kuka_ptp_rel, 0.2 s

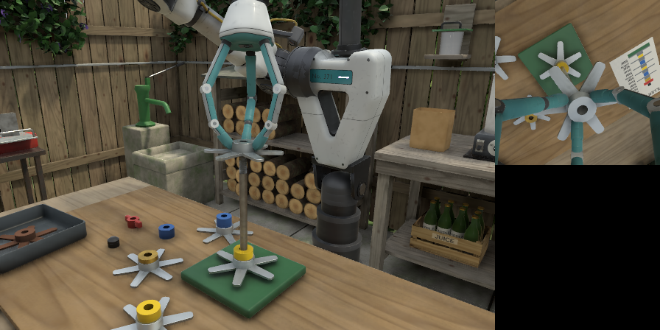R joints 128 17 -92 114 108 -78 61, 495 119 244, 22 15 -96, 79 56 27, 30, tips 0 -20 198, 22 11 199, -18 10 199. Torso joints 291. Base. Camera 873 512 376, -67 -68 -29, -71 70 -1

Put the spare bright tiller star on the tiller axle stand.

PTP_REL {A1 -0.38, A2 -0.03, A3 -0.35, A4 0.38, A5 -0.59, A6 0.38, A7 0.33}
GRIP(15.1)
